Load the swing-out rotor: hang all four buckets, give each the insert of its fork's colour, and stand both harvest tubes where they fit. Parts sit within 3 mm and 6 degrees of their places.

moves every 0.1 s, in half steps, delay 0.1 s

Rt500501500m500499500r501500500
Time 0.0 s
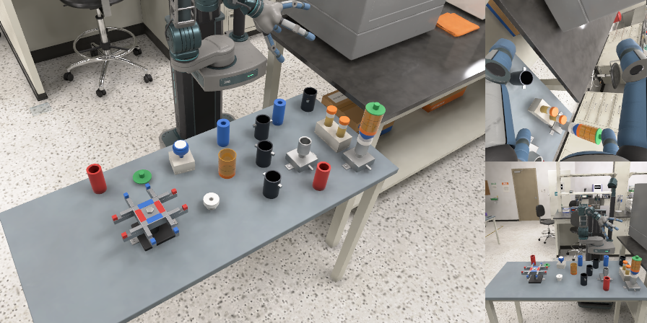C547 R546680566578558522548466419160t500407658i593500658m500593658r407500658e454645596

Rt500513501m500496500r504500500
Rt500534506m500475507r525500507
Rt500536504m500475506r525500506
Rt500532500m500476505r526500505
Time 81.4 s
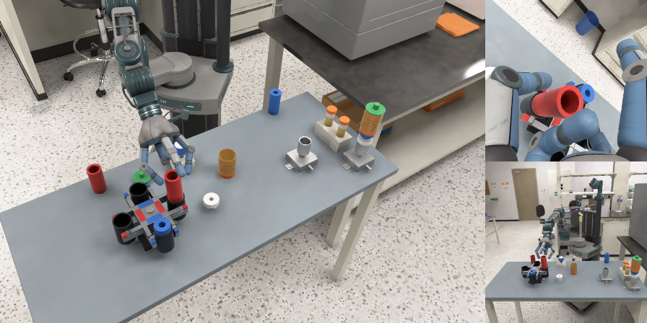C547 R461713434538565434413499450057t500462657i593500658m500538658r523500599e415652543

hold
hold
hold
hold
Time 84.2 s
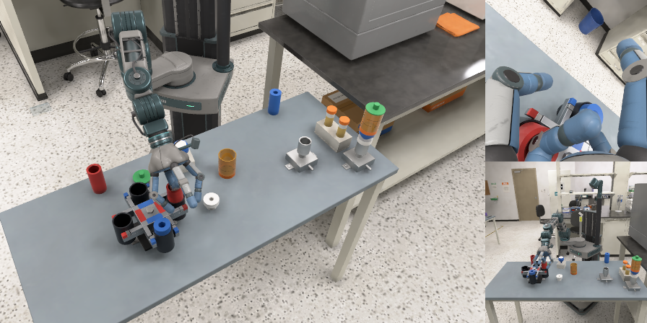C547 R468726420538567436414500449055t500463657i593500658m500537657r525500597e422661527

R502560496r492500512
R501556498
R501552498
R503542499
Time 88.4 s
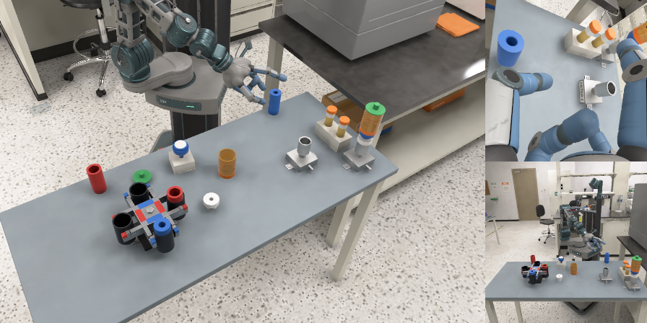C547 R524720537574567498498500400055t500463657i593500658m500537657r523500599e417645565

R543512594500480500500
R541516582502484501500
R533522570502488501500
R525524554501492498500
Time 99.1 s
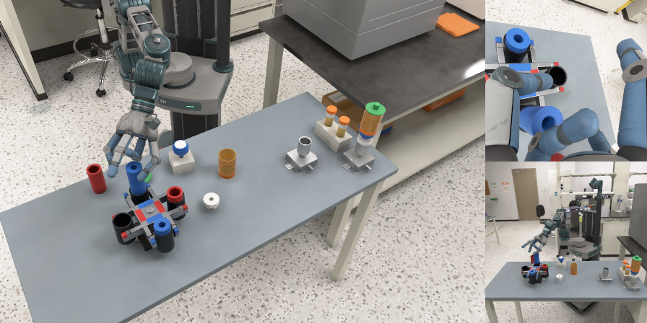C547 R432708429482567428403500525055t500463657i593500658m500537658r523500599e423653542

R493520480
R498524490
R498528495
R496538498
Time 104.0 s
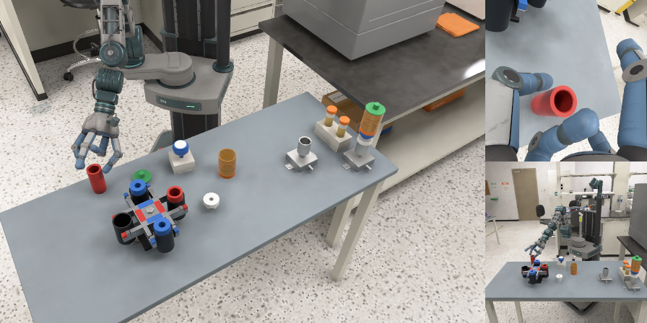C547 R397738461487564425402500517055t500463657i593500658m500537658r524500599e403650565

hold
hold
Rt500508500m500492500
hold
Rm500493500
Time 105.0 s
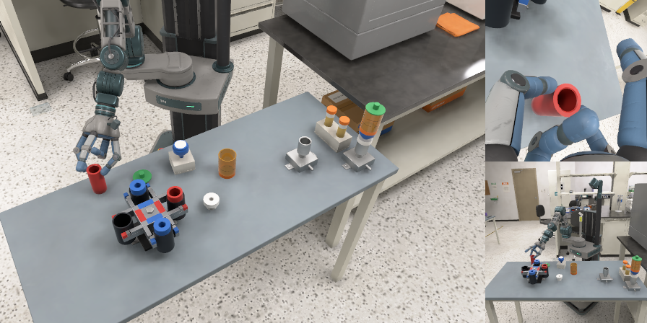C547 R397739461487564425402500517040t500471658i593500658m500530658r524500599e403650564

Rt500506499m500491497
Rt500506497m500491496
hold
hold
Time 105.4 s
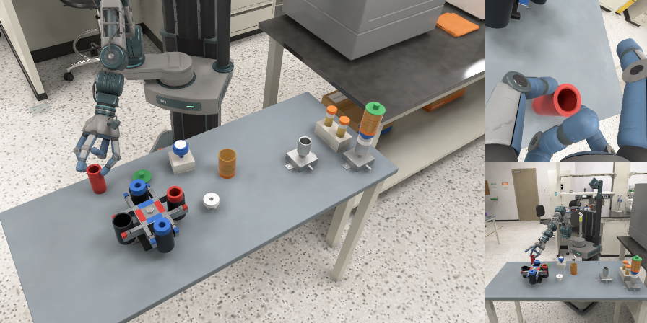C547 R397739461487564425402500517039t500472658i593500658m500529658r524500599e403650564

hold
R500482500
R500462500
R501442498500498500500
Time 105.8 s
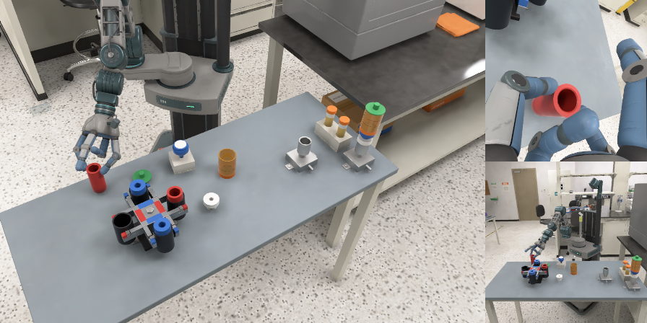C547 R397737461487564425402500517039t500472658i593500658m500529658r524500599e403650565

R505430493500494500500
R511418485500490500500
R516410472500486500500
R527414455500482500500
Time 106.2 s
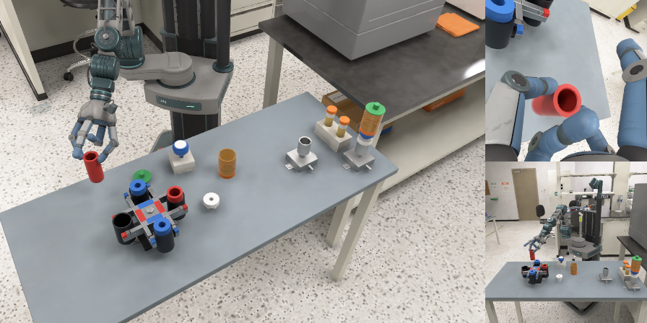C547 R398722459491564424401500512039t500472658i593500658m500529658r524500599e402647571

R537424437500480500500
R548444422500478500500
R553464414500478500500
R557482411500478500500
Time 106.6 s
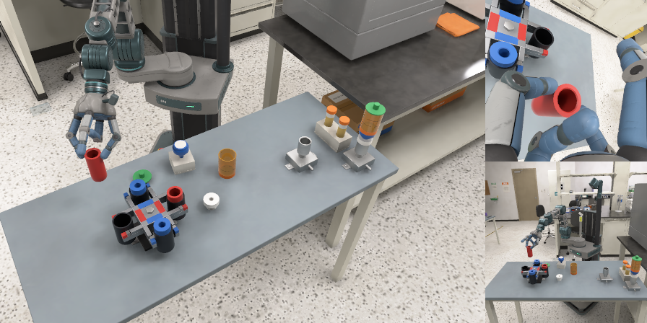C547 R407708445502565424400500497039t500472658i593500658m500529658r524500599e402647566

R557494409498478499500
R555500410498480499500
R553502416498482499500
R546504426498486499500
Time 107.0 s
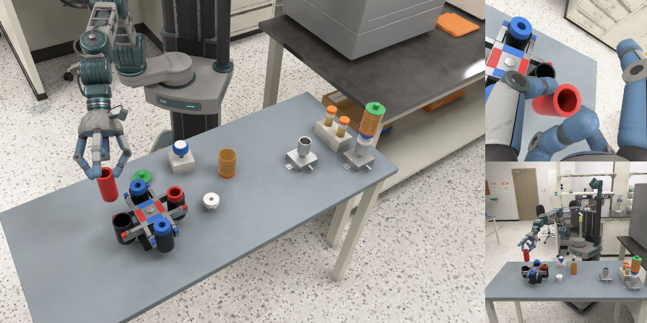C547 R419706426514565425402500482039t500472658i593500658m500529658r524500599e405652548

R539506438498490499500
R530506454
R522508468
R511506483
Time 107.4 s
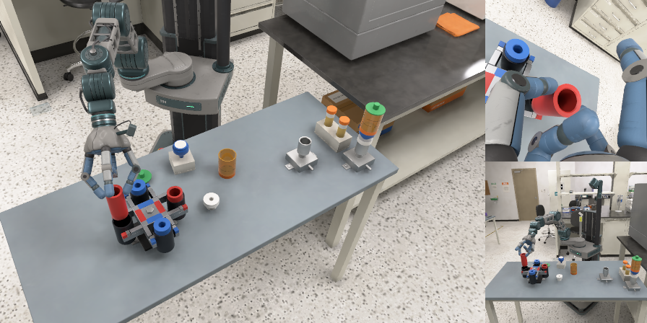C547 R427708414519565426403500476039t500472658i593500658m500529658r524500599e408658534

hold
hold
hold
hold
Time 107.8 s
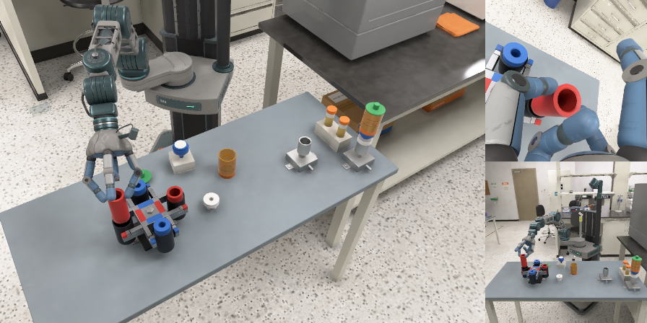C547 R428708412519565426403500476039t500472658i593500658m500529658r524500599e409659532

R499508502
R497516501502500501500
R498520499
R500516500
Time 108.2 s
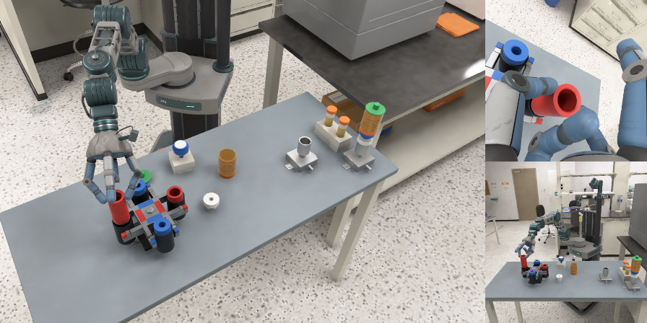C547 R428710412518565426403500476039t500472658i593500658m500529658r524500599e409659532

R502510501
hold
hold
hold
Rt500490500m500508500
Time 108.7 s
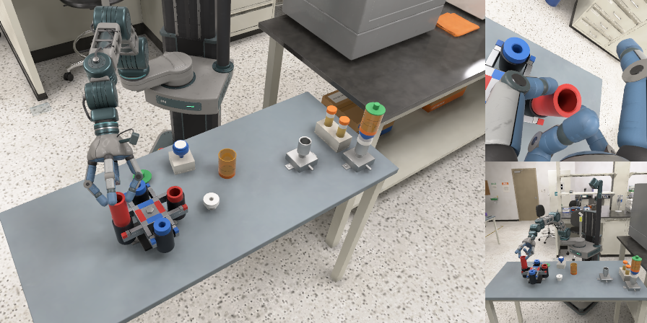C547 R428712412518565426403500476039t500472657i593500658m500529658r524500599e409659531

Rt500483499m500514500
Rt500478498m500513499
Rt500495500m500506500
Rt500506501m500498500
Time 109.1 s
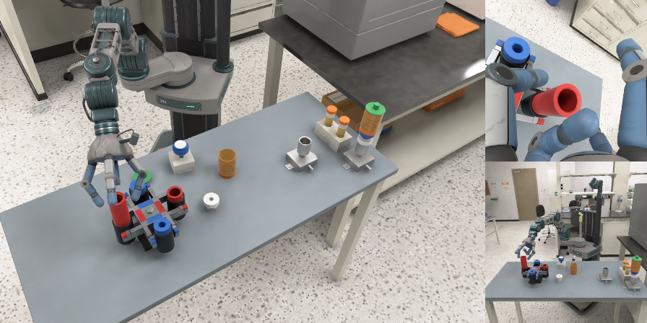C547 R428712412518565426403500476069t500453656i593500658m500541657r524500599e409659531

Rt500510501m500496500
Rm500496500
hold
Rt500501500
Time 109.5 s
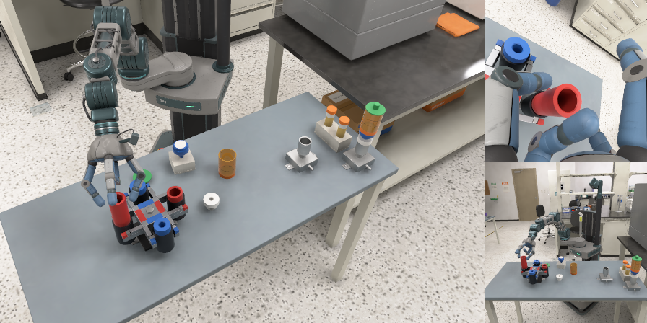C547 R428712412518565426403500476056t500462657i593500658m500538657r524500599e409659531

hold
hold
hold
hold
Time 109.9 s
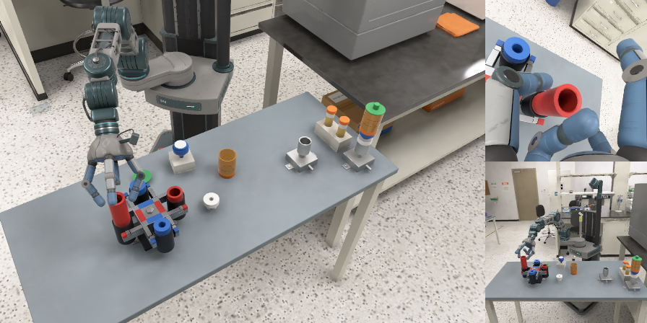C547 R428712412518565426403500476055t500463657i593500658m500537657r524500599e409659531

hold
hold
hold
R502490490
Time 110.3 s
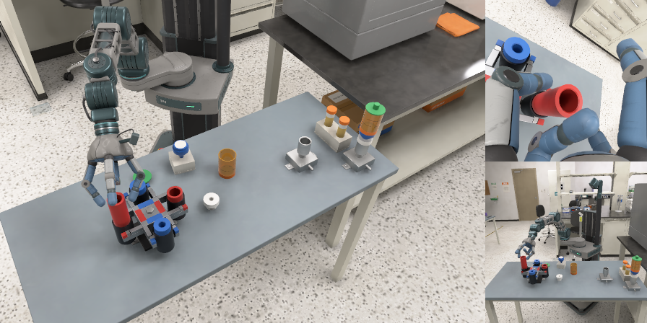C547 R428712412518565426403500476055t500463657i593500658m500537657r524500599e409659531

R505480478e503514482
R508478466
R507484462498500499500
R510490456
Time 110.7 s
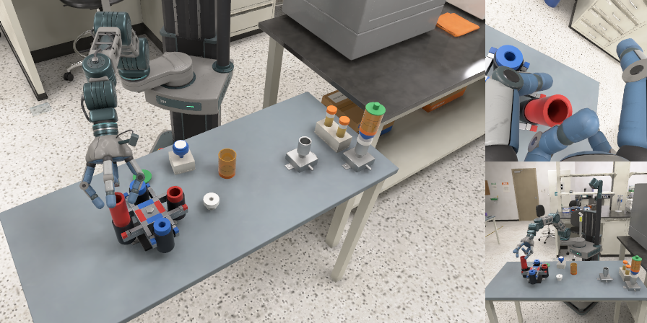C547 R429709407518565426403500476055t500463657i593500658m500537657r524500599e410662528

R510498456
R506504459
R505510467
R503518482
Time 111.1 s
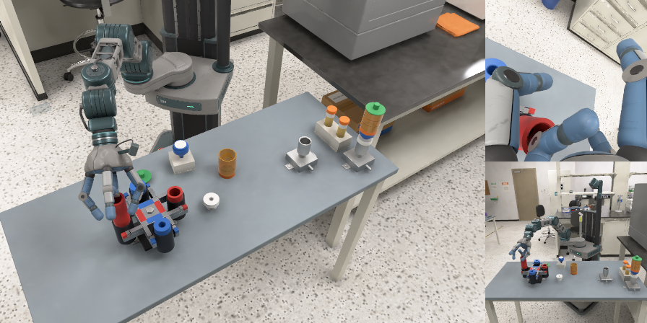C547 R431709398519565426403500476055t500463657i593500658m500537657r524500599e413666519

R502524494
R501526498
R501526498
R501538498r499500501
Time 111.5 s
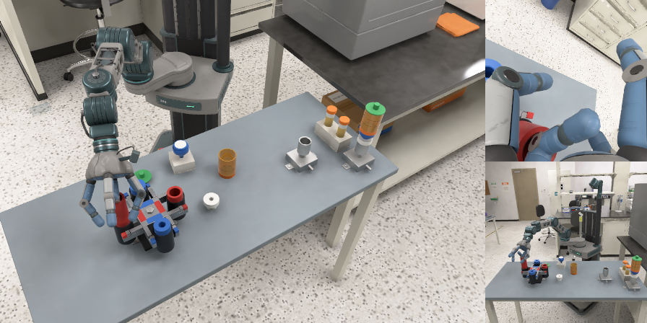C547 R431712397519564426403500476055t500463657i593500658m500537657r525500597e413668517

R502546494r497500503
R504548495r496500505
R504552495r495500507
R503556497r494500509
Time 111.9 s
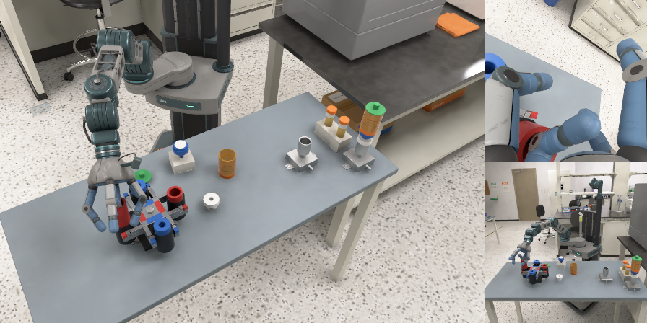C547 R431718397518566427403500476055t500463657i593500658m500537657r524500596e414669516

R501556498r494500510
R501554498r495500510
R499554497r497500508
R501550498r500500505
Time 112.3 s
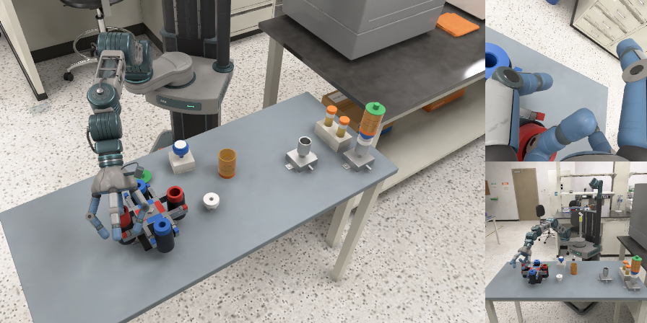C547 R432726397518566427403500476055t500463657i593500658m500537657r521500602e414671515

R501548498r502500501
R501544498r504500497
R502542496r503500494
R502542496r500500495e496518498
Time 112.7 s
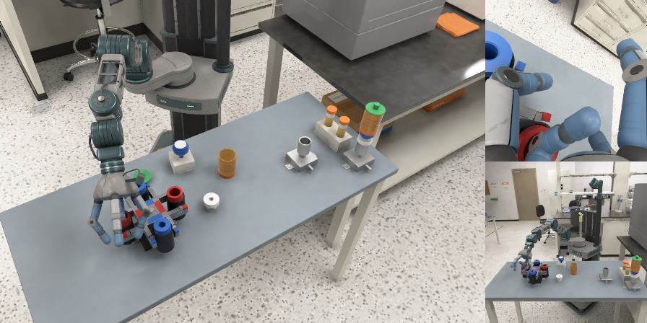C547 R432731397518566427403500476055t500463657i593500658m500537657r526500597e414673514

R500544496r495500499e494520498
R500544496r492500505
Rr493500506
Rr494500510
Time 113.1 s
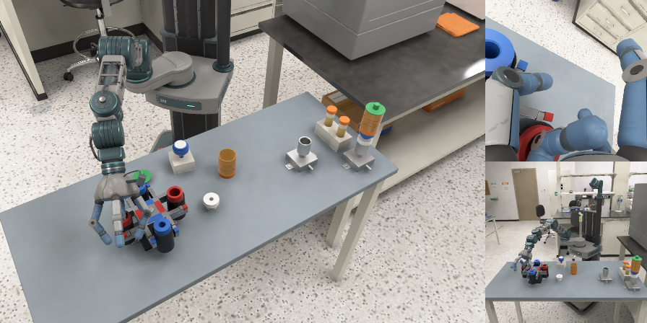C547 R432732397518567428403500476055t500463657i593500658m500537657r527500587e414674514

Rr495500515
Rr495500519
R500528496r495500519
R498504499r494500520
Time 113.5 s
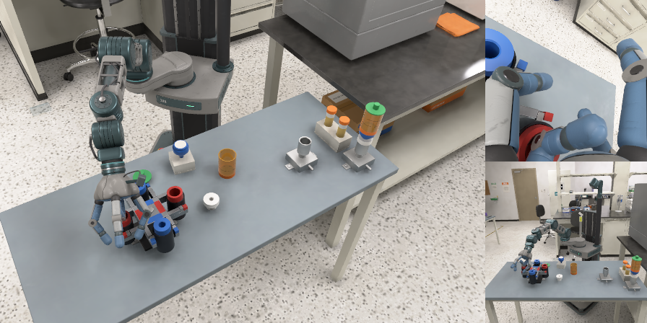C547 R432732397518567428403500476055t500463657i593500658m500537657r527500590e414674513

R496482498r493500518
R496462498490502498500r492500514
R511452511492500499500r495500505
R534458532r501500494
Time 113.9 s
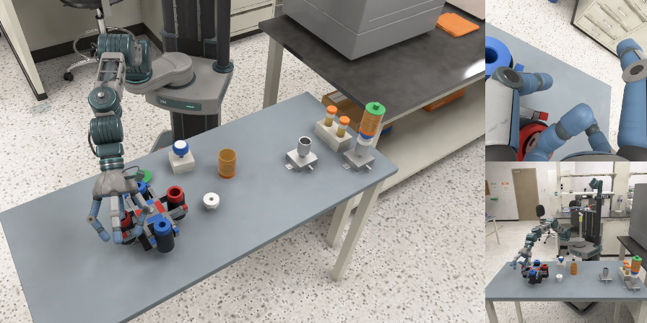C547 R432727397518565427403500477055t500463657i593500658m500537657r520500610e414672515

R556472552498494499500r504500489
R571480564498490499500
R577486571500490500500r502500494
R580492573500488500500r501500497
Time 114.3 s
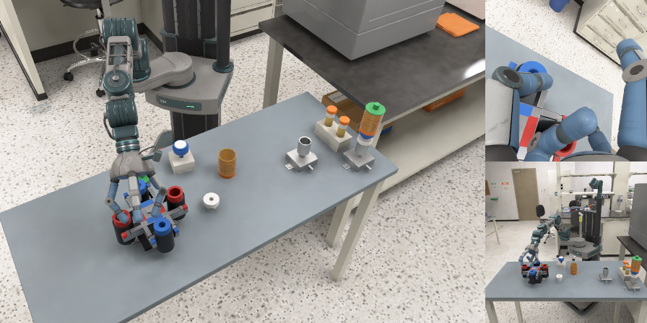C547 R444721409522564426404500472055t500463657i593500658m500537657r523500600e416664524

R582494573500486500500e514476549
R580494573500484500500e511482546
R580494573502484501500
R580498573502484501500
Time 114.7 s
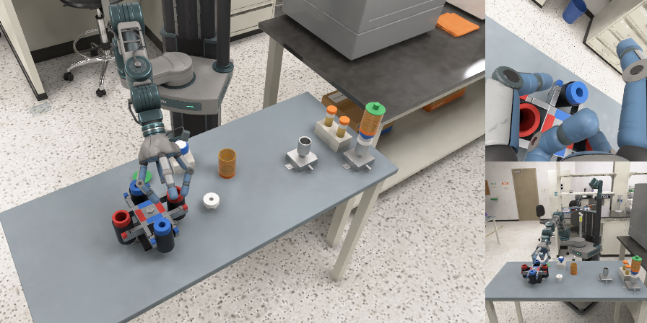C547 R461719424529564429407500462055t500463657i593500658m500537657r523500599e419659535

R580498573503482499500
R580498573501482498500
R580498573500480500500
R582500573502480501500
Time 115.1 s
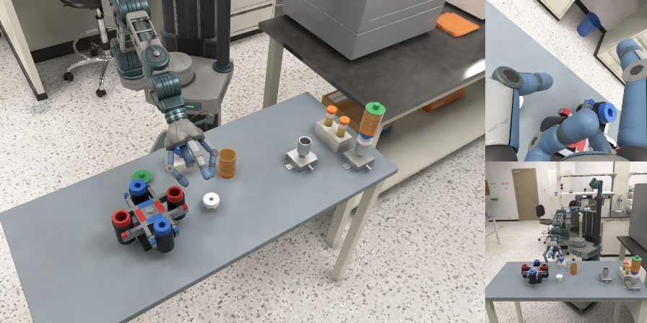C547 R479719440538564433413500451055t500463657i593500658m500537657r523500599e422654543

R580500573502480501500
R580500573500480500500
R580498573500478500500
R579500574500478500500
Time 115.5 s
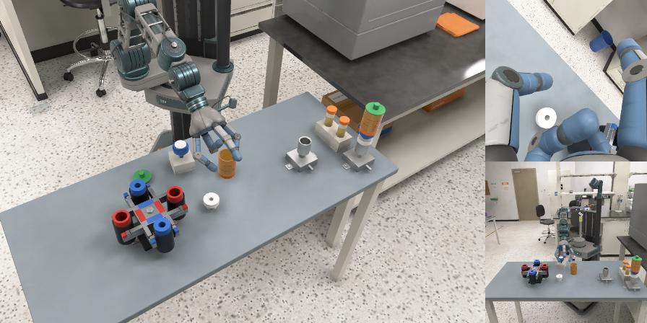C547 R496718455547564439421499439055t500463657i593500658m500537657r523500599e425652549

R580500573502478501500
R580502573503480499500
R582500573501480498500
R580500573500478500500e519506512
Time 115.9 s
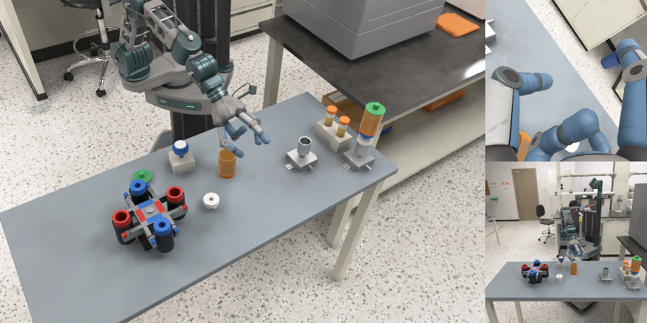C547 R513719471556564447431500427055t500463657i593500658m500537657r523500599e428651552

R580500573500478500500
R578500572500480500500
R580500573500480500500
R582502573500480500500
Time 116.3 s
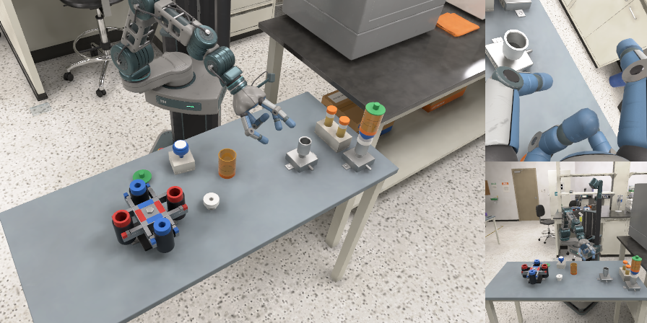C547 R531718487563564456443500418055t500463657i593500658m500537657r523500599e433651554

R580502573500482500500
R580502573500482500500
R580500573500482500500
R582500573501482498500
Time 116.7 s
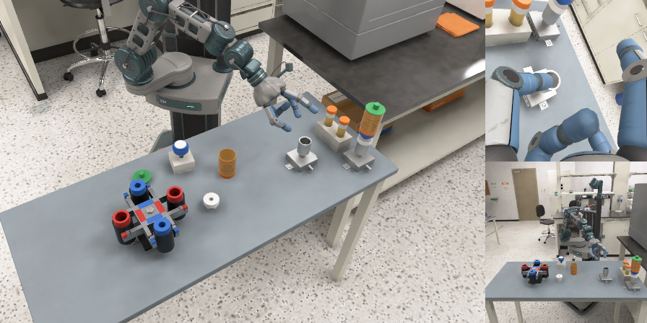C547 R548719503568565465455500411055t500463657i593500658m500537657r523500599e441652554

R582502573501484498500
R580504573500486500500
R578504572500486500500
R575504570500488500500
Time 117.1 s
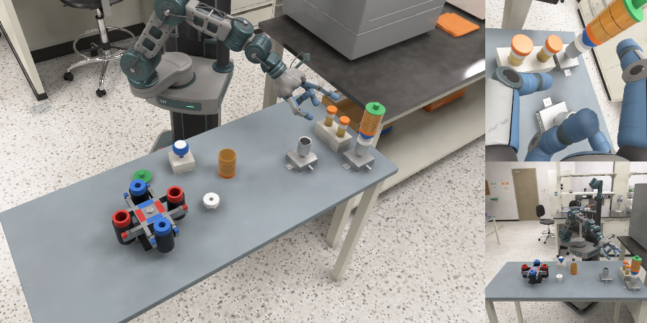C547 R565719518572565473465500406055t500463657i593500658m500537657r523500599e451654554

R568504561500490500500
R559506555500492500500
R548506542499494497500
R536508532
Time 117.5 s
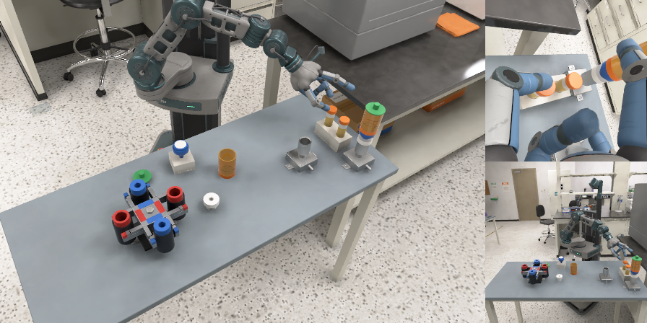C547 R579721531573565479472500404055t500463657i593500658m500537657r523500599e462657555

R522508520
R509504510
hold
hold
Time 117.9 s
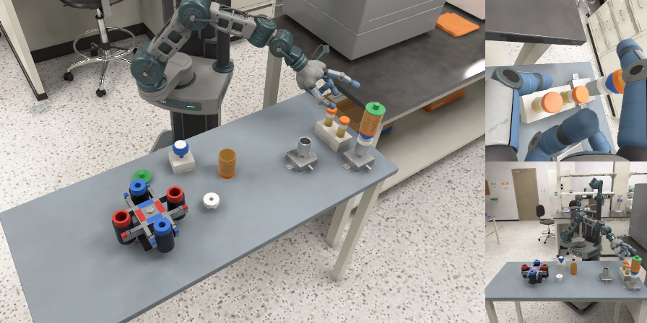C547 R583722535574564479473500404055t500463657i593500658m500537657r523500599e467659556

hold
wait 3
R498500499
hold
hold
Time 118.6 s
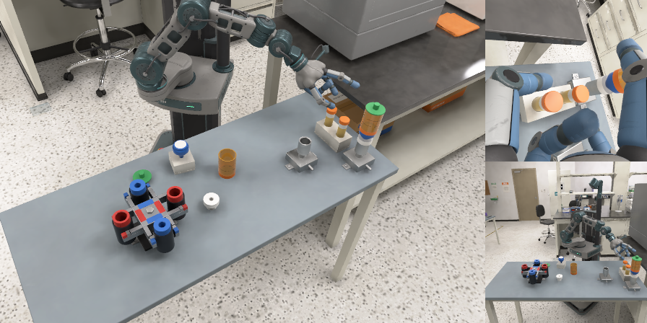C547 R583722535574564479473500404055t500463657i593500658m500537657r523500599e467659556

hold
R501516498
R503532499502500501500
R503542499e511520500
R501540498
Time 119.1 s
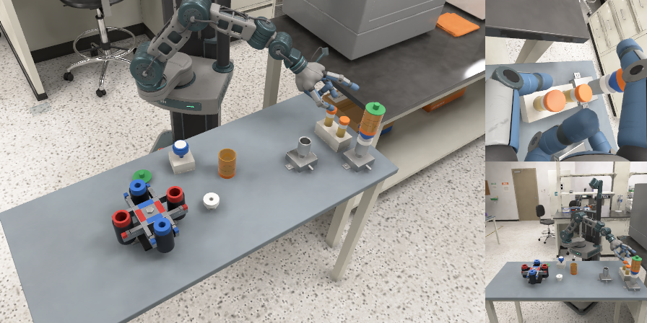C547 R583725534574564479473500404055t500463657i593500658m500537657r523500599e468660556

R498534499
R500526500
R499514502
hold
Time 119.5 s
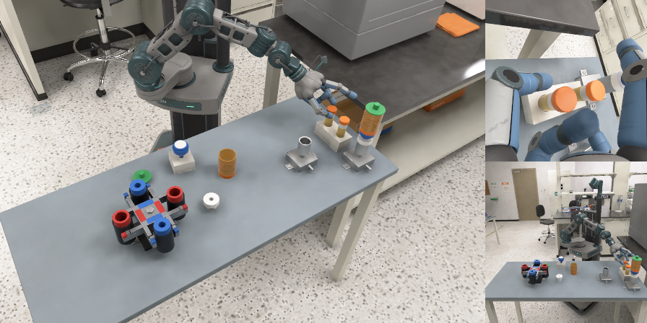C547 R583732534574565479473500404055t500463657i593500658m500537657r523500599e469663556

R500500500
hold
hold
Rt500513500m500488500
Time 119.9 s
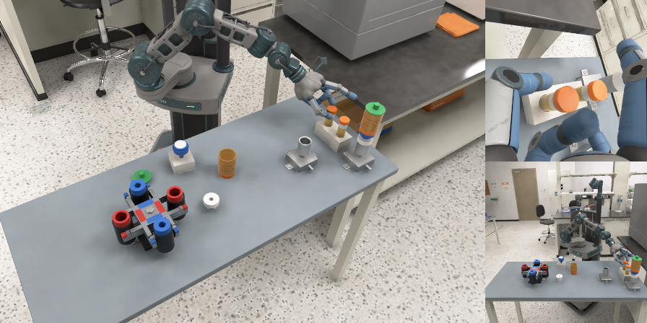C547 R583733534574564479473500404055t500463657i593500658m500537657r523500599e470663556

hold
Rm500490500
Rt500503500m500495500
Rm500496500
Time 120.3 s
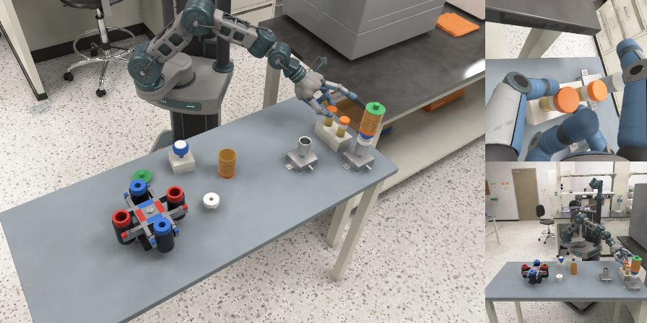C547 R583733534574564479473500404033t500475657i593500658m500527658r523500599e470663556

Rt500502500m500494500
Rt500503500m500493499
Rt500504499m500492498
Rt500506498m500492496
Rt500507497m500492495
hold
